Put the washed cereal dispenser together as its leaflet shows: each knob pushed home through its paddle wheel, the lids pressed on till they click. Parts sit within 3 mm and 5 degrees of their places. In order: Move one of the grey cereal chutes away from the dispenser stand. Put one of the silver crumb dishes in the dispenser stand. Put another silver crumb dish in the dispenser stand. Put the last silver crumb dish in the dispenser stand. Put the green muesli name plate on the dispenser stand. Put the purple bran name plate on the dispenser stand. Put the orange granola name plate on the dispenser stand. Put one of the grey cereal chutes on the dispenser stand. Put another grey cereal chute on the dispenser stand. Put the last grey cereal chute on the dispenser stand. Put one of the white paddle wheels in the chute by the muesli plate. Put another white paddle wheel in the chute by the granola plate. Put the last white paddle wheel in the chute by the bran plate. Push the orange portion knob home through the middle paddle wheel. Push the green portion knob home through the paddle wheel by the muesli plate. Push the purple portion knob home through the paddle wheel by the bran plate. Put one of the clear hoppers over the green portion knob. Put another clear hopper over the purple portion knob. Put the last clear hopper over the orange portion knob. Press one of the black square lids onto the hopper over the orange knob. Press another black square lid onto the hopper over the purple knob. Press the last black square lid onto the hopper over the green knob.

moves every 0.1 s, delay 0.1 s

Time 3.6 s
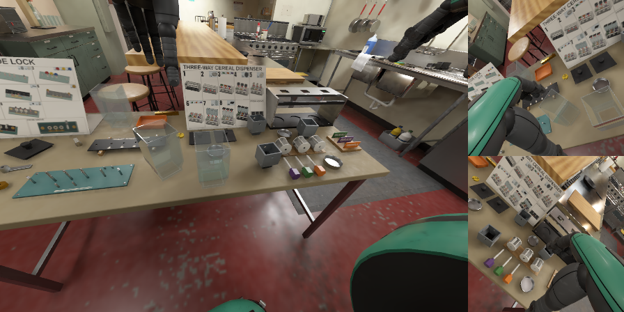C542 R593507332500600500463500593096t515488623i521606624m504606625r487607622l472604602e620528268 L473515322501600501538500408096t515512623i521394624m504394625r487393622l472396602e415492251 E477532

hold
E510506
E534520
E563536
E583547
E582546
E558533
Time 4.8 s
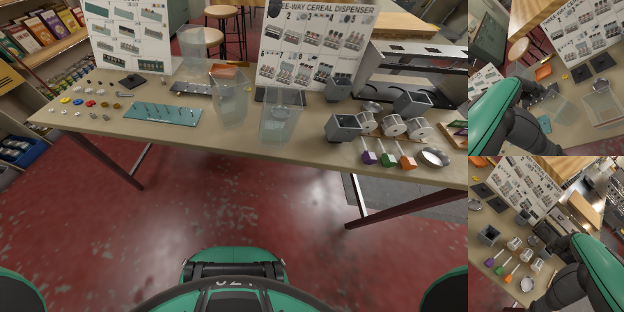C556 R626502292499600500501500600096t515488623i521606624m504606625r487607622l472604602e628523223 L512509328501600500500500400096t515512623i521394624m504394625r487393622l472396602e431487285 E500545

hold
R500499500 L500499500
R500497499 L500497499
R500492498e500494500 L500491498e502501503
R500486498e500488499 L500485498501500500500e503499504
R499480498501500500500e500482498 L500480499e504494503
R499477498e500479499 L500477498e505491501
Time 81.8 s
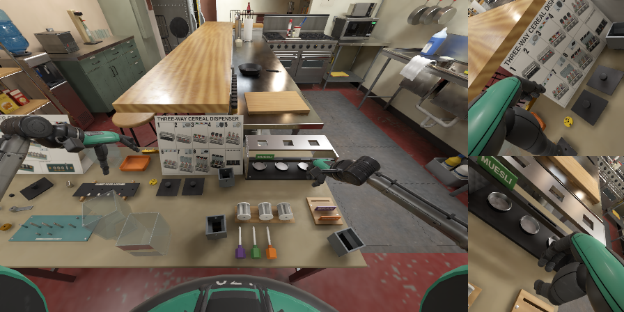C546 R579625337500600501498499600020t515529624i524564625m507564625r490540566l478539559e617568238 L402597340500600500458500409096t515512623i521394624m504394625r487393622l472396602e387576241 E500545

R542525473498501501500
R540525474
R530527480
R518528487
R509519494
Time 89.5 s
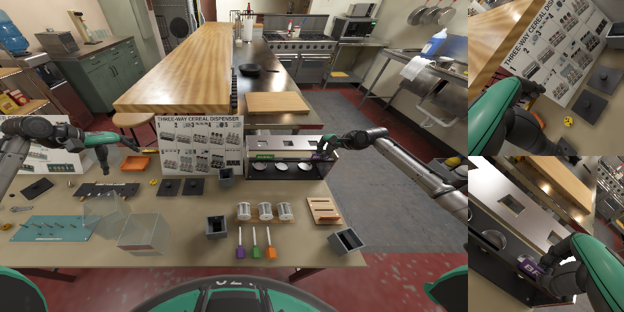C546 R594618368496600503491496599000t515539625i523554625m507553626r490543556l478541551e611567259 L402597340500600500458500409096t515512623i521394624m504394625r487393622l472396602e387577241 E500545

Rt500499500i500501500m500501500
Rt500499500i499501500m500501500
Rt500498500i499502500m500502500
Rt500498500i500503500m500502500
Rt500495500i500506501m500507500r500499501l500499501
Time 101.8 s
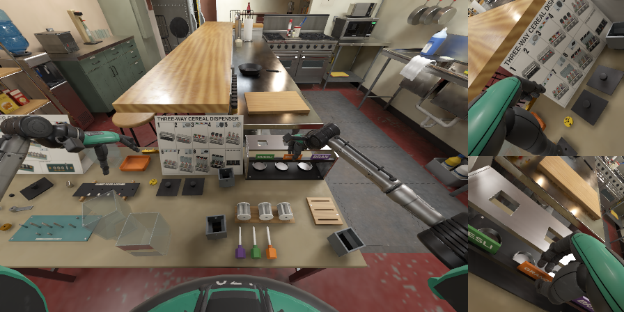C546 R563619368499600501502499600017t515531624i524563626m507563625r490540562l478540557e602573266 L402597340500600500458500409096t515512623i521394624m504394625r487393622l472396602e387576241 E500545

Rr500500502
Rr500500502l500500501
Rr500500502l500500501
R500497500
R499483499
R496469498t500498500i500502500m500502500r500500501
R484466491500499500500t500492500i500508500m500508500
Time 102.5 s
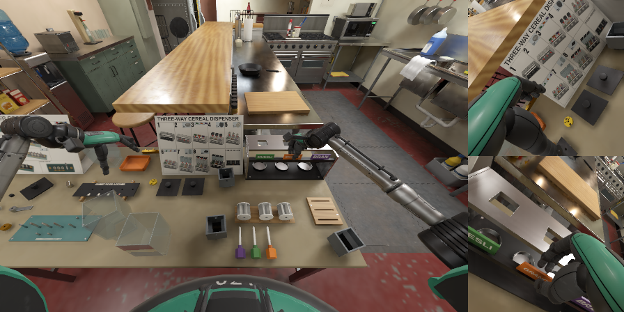C546 R563616368499600501502499600017t515531624i523563626m507563625r490540565l478539559e602573266 L402597340500600500458500409096t515512623i521394624m504394625r487393622l472396602e387576241 E500545

R470471484500498500500t500487500i500513500m500513500
R461477479499498500500t500484500i500516500m500516500
R457480477499498500500t500483500i500517500m499517500
R455483477499497500500t500482500i500517500m499517500
R455485478499497500500t500486500i500513500m500513500
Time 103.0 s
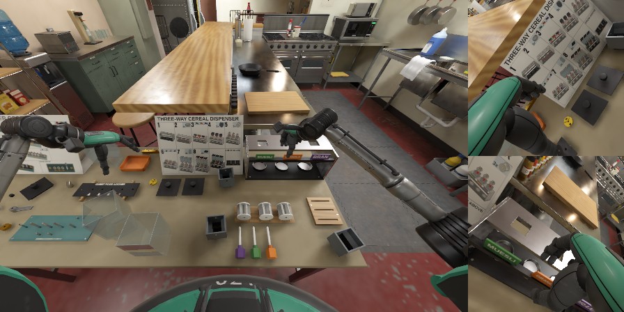C546 R549602360499600501499499600054t515513625i524582626m507582626r490540566l478539559e601572269 L402597340500600500458500409096t515512623i521394624m504394625r487393622l472396602e387576241 E500545

R453491481499497500500i500507499
R451499486499497500500e477506515
R451511493499497500500
R453520500499497500500
R457529506
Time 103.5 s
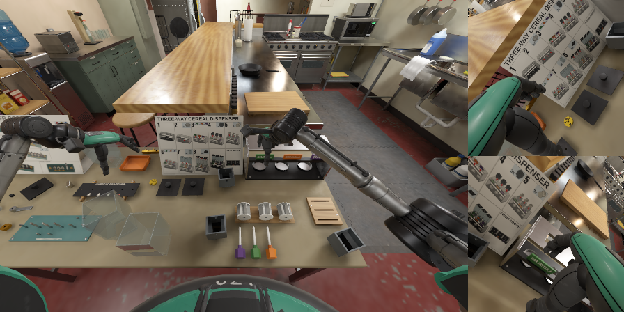C546 R524600352499600500494499600080t515499625i524594625m507595626r490540566l478539559e591576275 L402597340500600500458500409096t515512623i521394624m504394625r487393622l472396602e387576241 E500545

R460533509500498501500
R462535510500498501500
R463536511500497501500
R464536511
R466535510501498500500
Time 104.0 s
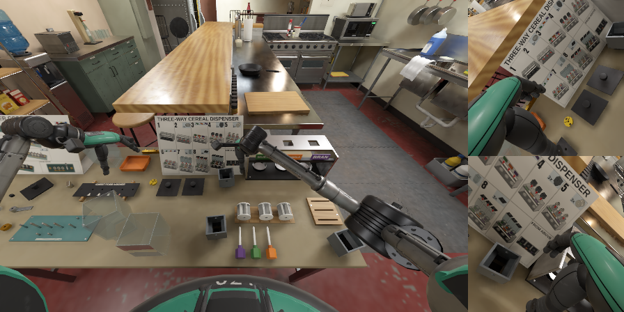C546 R503616356499600499490501599080t515499625i524594625m507595626r490540566l478539559e574581280 L402597340500600500458500409096t515512623i521394624m504394625r487393622l472396602e387576241 E500545

R475534508501498500500
R485530505e486503501
R495520502
hold
hold
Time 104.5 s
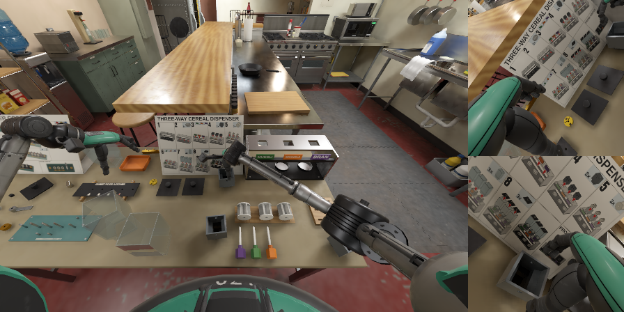C546 R492632359499600499487501599080t515499625i524594625m507595626r490540566l478539559e563583281 L402597340500600500458500409096t515512623i521394624m504394625r487393622l472396602e387576241 E500545

hold
R495505500
R490510501
R491517500
R496521500
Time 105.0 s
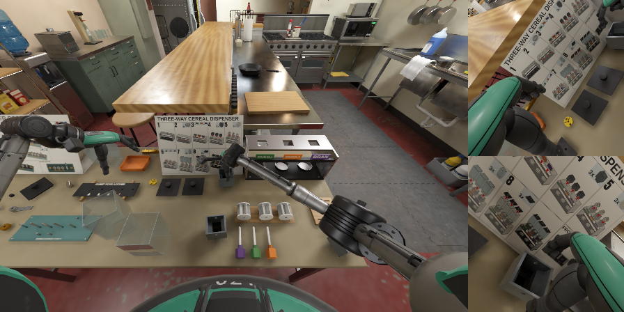C546 R490634359499600499487501599080t515499625i524594625m507595626r490540566l478539559e561583281 L402596340500600500458500409096t515512623i521394624m504394625r487393622l472396602e387576241 E500545

R500524500
R501523500
R501515499
hold
hold
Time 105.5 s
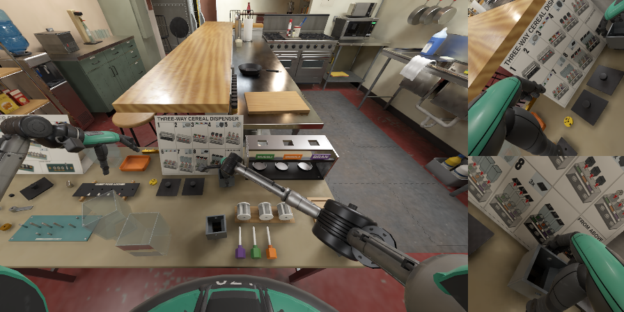C546 R490644359499600499487501599080t515499625i524594625m507595626r490540566l478539559e558585279 L402596340500600500458500409096t515512623i521394624m504394625r487393622l472396602e387576241 E500545

Rt500502500i500496500m500498500
Rt500507500i500491500m500492500
Rt500511500i500487500m500488500
Rt500511500i500487500m500488500
Rt500510500i500499500m500493500
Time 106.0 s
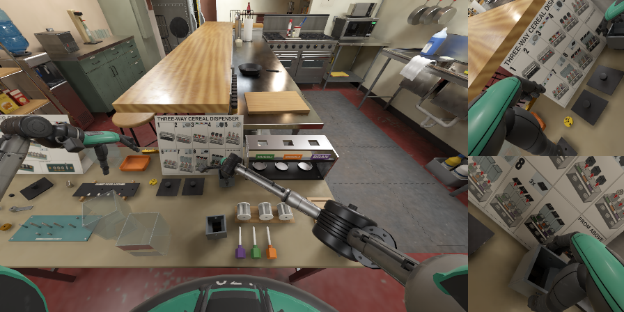C546 R489644359499600499488501599062t515507625i524584625m507585626r490540566l478539559e558585279 L402597340500600500458500409096t515512623i521394624m504394625r487393622l472396602e387576241 E500545

Rt500501500i500499500m500499500
Rt501507500i500496500m500497499r500501498l501500499
Rt501513499i499492499m500494498r500500497l501500497
Rt501516499i499491499m500492498r500500497
Rt500517499i499491500m499492499r500500497l501500497
Rr500500497
Rr500500497l501501498
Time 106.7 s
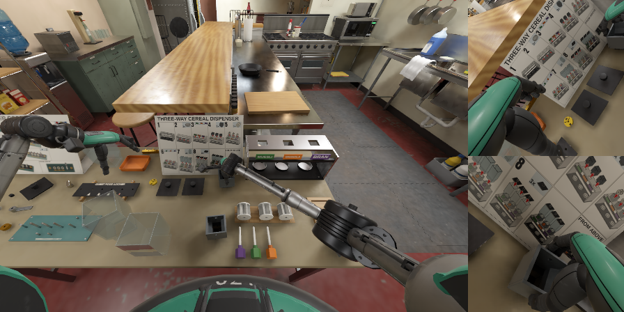C546 R490644359499600499488501599059t515508625i524582625m506583625r490540563l479539556e558585279 L402597340500600500458500409096t515512623i521394624m504394625r487393622l472396602e387576241 E500545

Rr500500497l500500498
R500498500
R500488500i500491499r500501497l500500498
R500475502
R503463507
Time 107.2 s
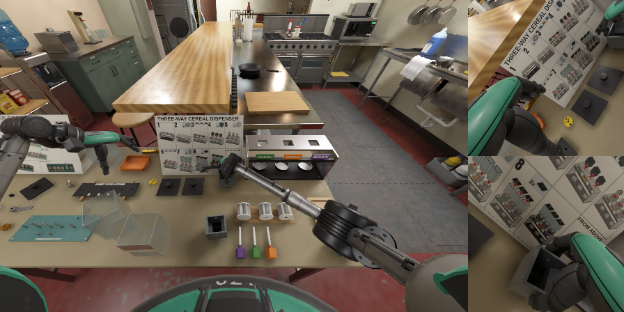C546 R490643359499600499488501599059t515508625i523582626m506583625r490540558l479539553e558585279 L402597340500600500458500409096t515512623i521394624m504394625r487393622l472396602e387576241 E500545

R506457512500501500500r500501499l500501499
R509454520500502500500e503482516
R511452525499503500500e501478519
R513452529r499501499l500501499e499476520
R513452528500502500500
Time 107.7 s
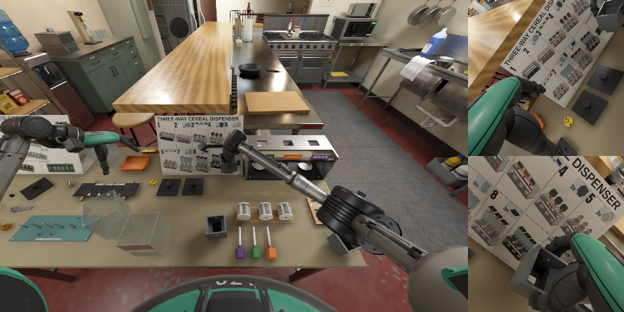C546 R493622367499600499490501600059t515508625i524582626m506582625r490541557l478540552e560578286 L402597340500600500458500409096t515512623i521394624m504394625r487393622l472396602e387576241 E500545

R515452528500503500500
R519454527500503500500
R528460525500503500500
R538467522501503500500
R547478517500503500500
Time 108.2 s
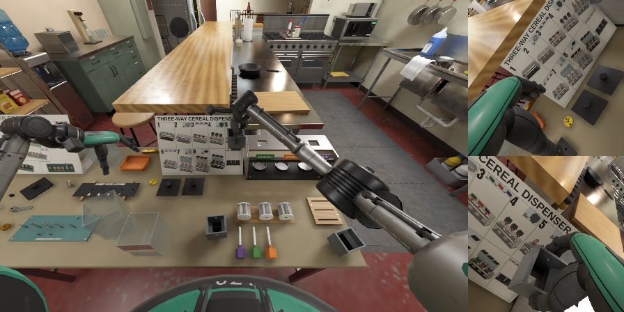C546 R502599381499600499494501600059t515508625i524582625m506582625r490542556l478541551e560567294 L402597340500600500458500409096t515512623i521394624m504394625r487393622l472396602e387576241 E500545

R553488512500503500500
R555496508500503500500
R551502506500503500500e529499493
R537510506
R521517506
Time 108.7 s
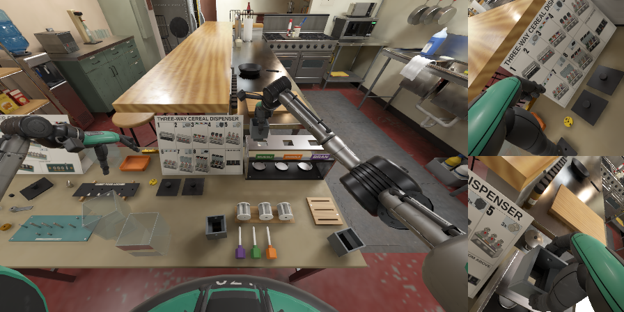C546 R528594387498600499500501600059t515508625i524582626m506582625r490542556l478541551e573564292 L402597340500600500458500409096t515512623i521394624m504394625r487393622l472396602e387576241 E500545

R507514503
R502506501t502517498i499491499r500501500
hold
hold
hold
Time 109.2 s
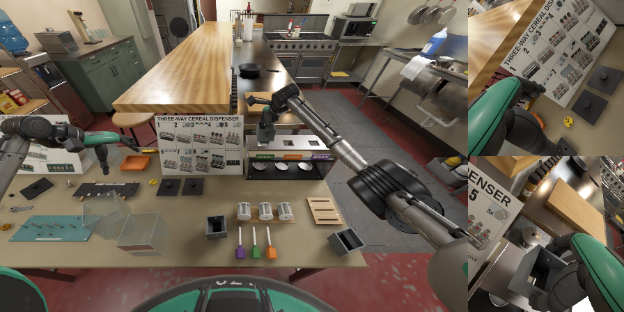C546 R533599389499600499500501600059t515508624i524582625m506582625r490543556l478541551e575565291 L402597340500600500458500409096t515512623i521394624m504394625r487393622l472396602e387576241 E500545

R500499500
R499501501501501500500
R497505501
R497508501501500500500
R499509500501500500500
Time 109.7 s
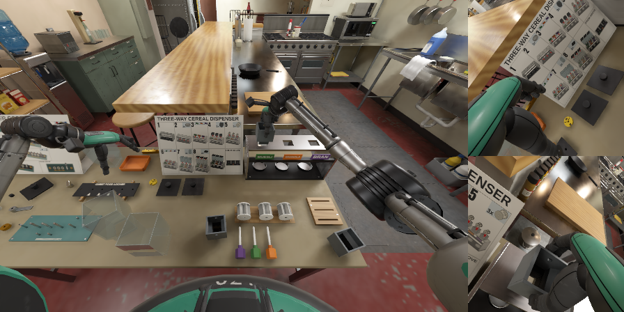C546 R533600389498600500501500600059t515508624i523582625m506582625r490543556l478541551e575566291 L402597340500600500458500409096t515512623i521394624m504394625r487393622l472396602e387576241 E500545

R500509500
R500510500
R500512500
R500513499
R500511499
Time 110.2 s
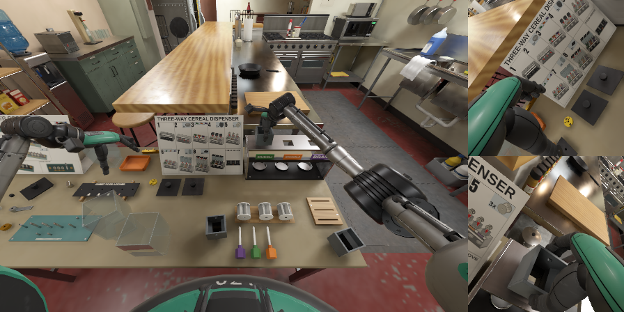C546 R533606389498600500501500600059t515508624i523582625m506582625r490543556l478541551e574568290 L402597340500600500458500409096t515512623i521394624m504394625r487393622l472396602e387576241 E500545

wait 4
R500500500t500513500i499493500m501494499
Rt500504500i500498500m500498500
Rt500499500i500501500m500501500
Rt500499500i500501500
Rt500499500i500502500m500502500
Rt500498500i500502500m500502500
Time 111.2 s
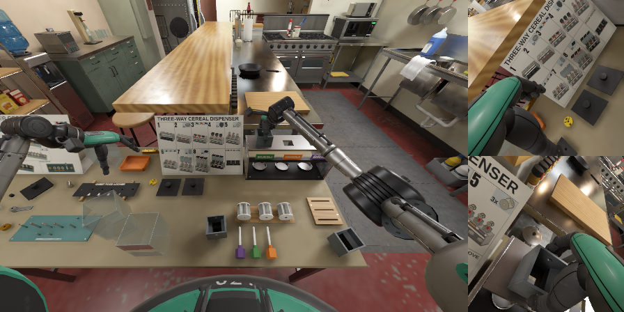C546 R533608389498600500501500600063t515506624i523584626m506584626r490543556l478541551e574569290 L402597340500600500458500409096t515512623i521394624m504394625r487393622l472396602e387576241 E500545

Rt500495500i500506500m500506500r500499501l500499501
Rt500494500i500508500m500508500r500498504l501498503
Rt500497500l501499505
Rr500499507
Rl500500502
Rr500500504l500500502
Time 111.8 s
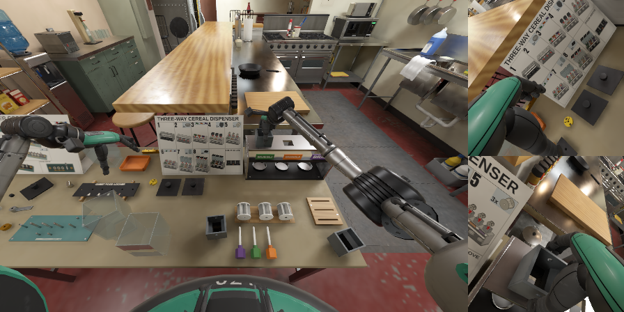C546 R533608389498600500501500600077t515501624i524592626m506592626r490541561l479540555e574569290 L402597340500600500458500409096t515512623i521394624m504394625r487393622l472396602e387576241 E500545

Rr500500502
Rl500500502
Rr500500501
R500497500l500500501
R500483500l501500501
R500469498t500499500i500502500m500502500
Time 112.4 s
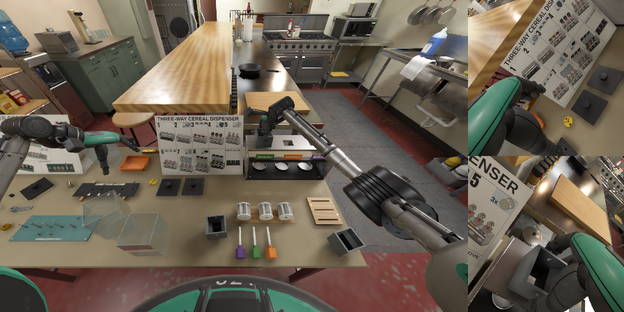C546 R533608389498600500501500600077t515501624i524592626m506593626r490540566l478540558e574569290 L402597340500600500458500409096t515512623i521394624m504394625r487393622l472396602e387576241 E500545

R497465489
R493472477500499500500t500499500l500499501
R489484464499498500500
R485494454499498500500
R483500449499498500500e518513482
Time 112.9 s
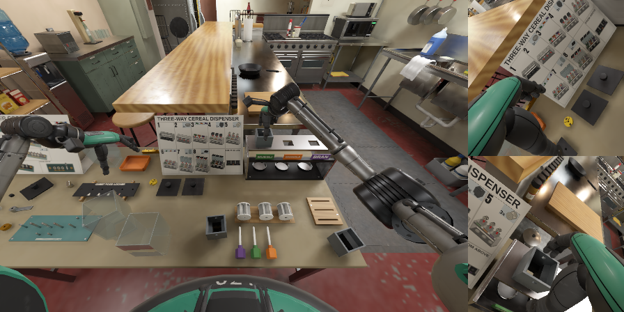C546 R529595379498600501500499600080t515500624i524594626m506594626r490540566l479539560e579568288 L402597340500600500458500409096t515512623i521394624m504394625r487393622l472396602e387576241 E500545

R483502448499498500500
R481505449
R479510450498498500500
R477514452
R476517454499498500500
